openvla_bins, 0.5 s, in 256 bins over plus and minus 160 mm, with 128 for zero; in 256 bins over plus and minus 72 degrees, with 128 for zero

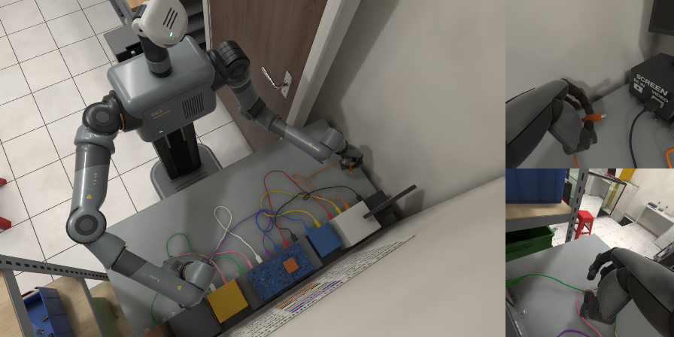R -276 378 1139, -15 56 81, -84 -51 20, 10, tips 17 28 107, 26 65 109, 6 44 75, -13 40 66. L 406 -3 1391, 3 66 75, -92 32 -24, 0, tips 16 -34 107, 25 -56 110, 6 -45 63, -14 -43 56. Base. Camera 1342, 7 -35 -93

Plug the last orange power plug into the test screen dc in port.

128 128 128 128 128 128 27 128 128 128 128 128 128 128 128 128 128 128 128 169 173 138 125 100 104 0 128 128 128 128 128 128 128 128 128 128 128 128 128 128 128
